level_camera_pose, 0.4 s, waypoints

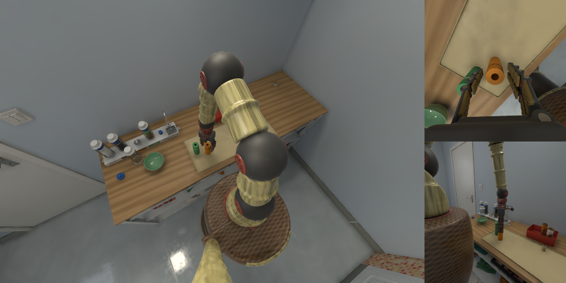R -28 945 475, 0 100 -1, 91 0 -42, 64. Base. Camera 1055, 0 88 47, 100 0 0
R493736369500600499591500458064 B500500500

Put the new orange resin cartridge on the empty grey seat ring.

R493737369500600500591500458064
